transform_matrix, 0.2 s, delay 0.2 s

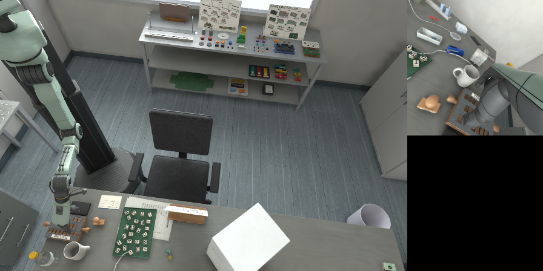R 544 -218 142, -1 -1 -100, 75 -67 0, 56, tips 20 3 149, 20 104 150, 8 52 90, -14 49 80. Base. Camera 1165 103 1500, -43 35 -84, 57 82 5
matrix: 0.667 0.745 -0.008 0.544 0.745 -0.667 -0.007 -0.218 -0.011 -0.002 -1.000 0.142; gripper: 0.056; thumb: 0.020 0.003 0.149; index: 0.020 0.104 0.150; middle: 0.008 0.052 0.090; ring: -0.014 0.049 0.080
base: 0.000 0.000 0.000

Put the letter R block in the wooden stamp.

matrix: 0.666 0.746 -0.003 0.602 0.746 -0.666 -0.002 -0.125 -0.003 -0.001 -1.000 0.144; gripper: 0.032; thumb: 0.020 0.020 0.149; index: 0.020 0.086 0.150; middle: 0.008 0.053 0.090
